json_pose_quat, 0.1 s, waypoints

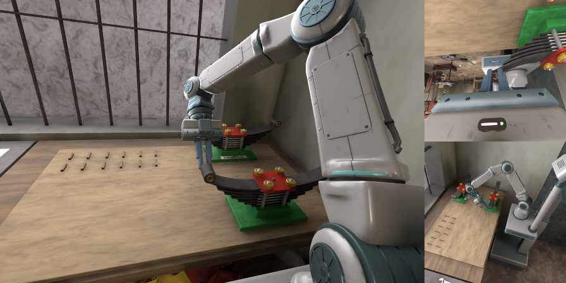R 410 129 169, -70 0 -71, 0 -100 0, 12. Base. Camera -32 256 462, 86 -27 -44, -25 -96 11
{"arm": {"position": [0.410, 0.129, 0.169], "rotation": [0.001, -0.925, -0.003, 0.379], "gripper": 0.012}, "base": [0.000, 0.000, 0.000]}

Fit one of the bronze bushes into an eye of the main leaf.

{"arm": {"position": [0.405, 0.129, 0.169], "rotation": [-0.001, -0.925, -0.003, 0.379]}}
